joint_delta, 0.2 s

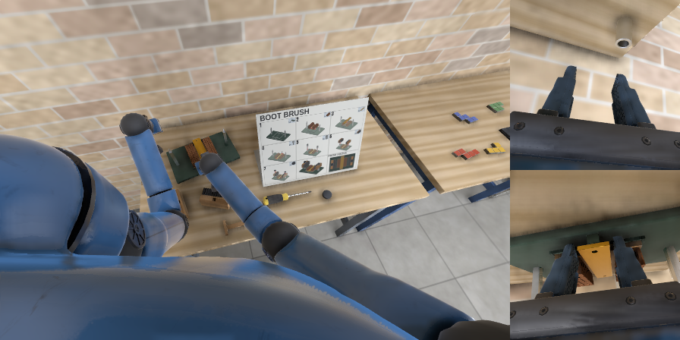R joints -57 36 55 -9 -56 15, 481 344 37, 42 41 -81, -70 72 0, 45. L joints 40 14 106 1 -80 0, 511 578 138, 50 41 -77, -64 77 -1, 46. Torso joints 709. Base. Head 17 59. Camera 95 20 769, 49 15 -86, 29 -96 0

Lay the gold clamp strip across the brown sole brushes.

R500500500501499500503 B500500500
